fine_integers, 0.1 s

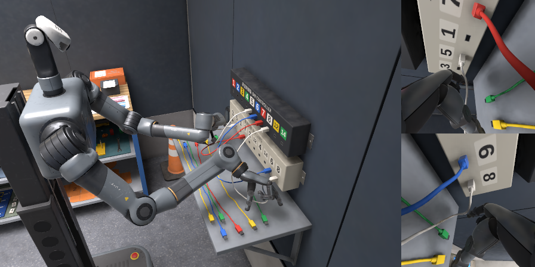R 665 -316 79, -4 -61 -79, 94 -29 18, 70, tips 17 -12 122, 29 105 123, 6 44 75, -13 41 67. L 662 221 82, -5 63 -78, -94 -30 -18, 71, tips 17 13 122, 29 -105 124, 6 -43 75, -13 -40 67. Base. Camera 275 -961 870, 21 81 -55, 96 -28 -4
66515,-31583,7894,21150,14579,-5462,7023,1700,-1234,12190,2895,10485,12346,560,4392,7468,-1312,4054,6718,66163,22096,8151,-21051,14420,5687,7052,1661,1288,12177,2894,-10482,12391,560,-4346,7540,-1310,-4027,6710,0,0,0

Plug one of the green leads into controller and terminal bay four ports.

66748,-31638,7387,21066,14679,-5430,4896,1700,217,12355,2787,8852,12517,560,4391,7456,-1275,4022,6754,66372,22175,7645,-20978,14506,5658,4897,1664,-493,12349,2788,-9379,12457,560,-4344,7528,-1300,-4028,6699,-5,0,0
